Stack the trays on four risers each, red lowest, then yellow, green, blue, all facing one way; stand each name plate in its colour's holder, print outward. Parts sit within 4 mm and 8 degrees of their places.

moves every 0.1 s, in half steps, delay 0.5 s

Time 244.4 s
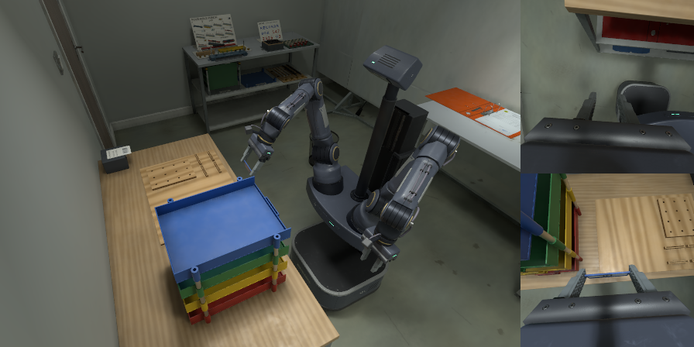C541 R491686474451585482457495590079e555641553 L593722392487599494457500590040e648639452

R548468408494500508500
R547470405494500508500
R537474409496498509500
R522476407496498509500
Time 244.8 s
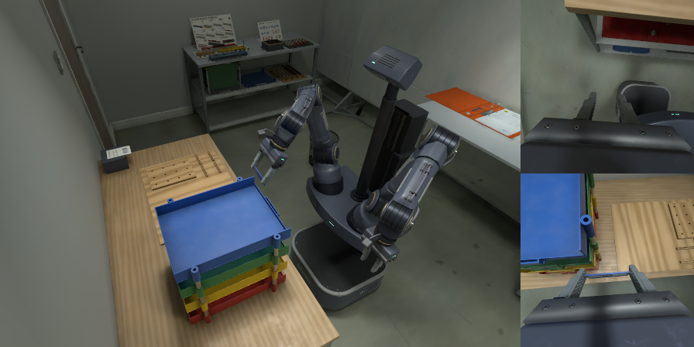C541 R501678454448583480457495590079e554642538 L593722392487599494457500590040e648639452

R499484420
R479494440
R474500466
R483500488499500502500
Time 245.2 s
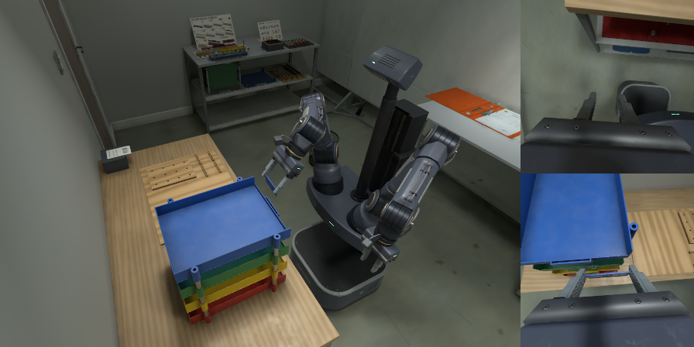C541 R511672434443579477457495590079e558646520 L593722392487599494457500590040e648639452

R496496500
hold
hold
R501500503
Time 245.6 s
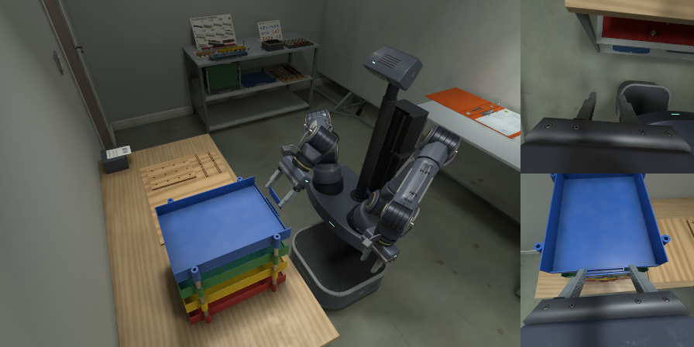C541 R510670419441577476457495590079e559654503 L593722392487599494457500590040e648639452

R502502505498500499500
R502504505
R502504505
R501504503
